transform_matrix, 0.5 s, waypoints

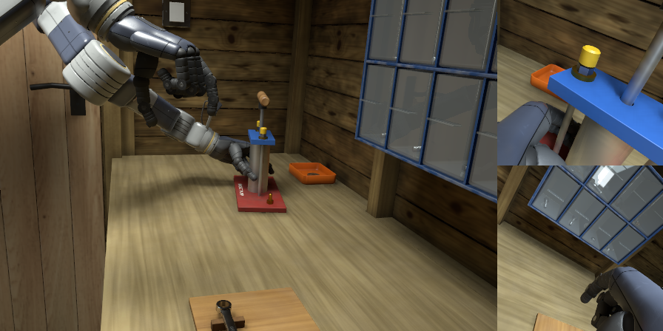R 529 -116 273, 21 5 -98, 94 26 22, 47, tips 15 4 123, 15 89 124, 6 44 74, -10 40 66, -21 39 59. L 562 351 55, 74 -31 -60, -39 -92 0, 47, tips 19 -10 125, 23 -78 128, 8 -66 125, -10 -43 56, -22 -42 51. Base. Camera 750 -698 377, -20 94 -27, 97 22 5
right matrix: -0.267 0.941 0.209 0.529 0.964 0.261 0.054 -0.116 -0.003 0.216 -0.976 0.273; gripper: 0.047; thumb: 0.015 0.004 0.123; index: 0.015 0.089 0.124; middle: 0.006 0.044 0.074; ring: -0.010 0.040 0.066; little: -0.021 0.039 0.059
left matrix: 0.548 -0.389 0.741 0.562 -0.234 -0.921 -0.310 0.351 0.803 -0.003 -0.596 0.055; gripper: 0.047; thumb: 0.019 -0.010 0.125; index: 0.023 -0.078 0.128; middle: 0.008 -0.066 0.125; ring: -0.010 -0.043 0.056; little: -0.022 -0.042 0.051
base: 0.000 0.000 0.000

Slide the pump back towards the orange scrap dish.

right matrix: -0.267 0.941 0.210 0.528 0.964 0.262 0.053 -0.114 -0.005 0.216 -0.976 0.273; little: -0.021 0.040 0.059
left matrix: 0.547 -0.425 0.721 0.528 -0.253 -0.905 -0.341 0.429 0.798 0.004 -0.603 0.056; gripper: 0.032; thumb: 0.019 -0.053 0.113; middle: 0.006 -0.047 0.117; little: -0.021 -0.042 0.051
base: 0.000 0.000 0.001
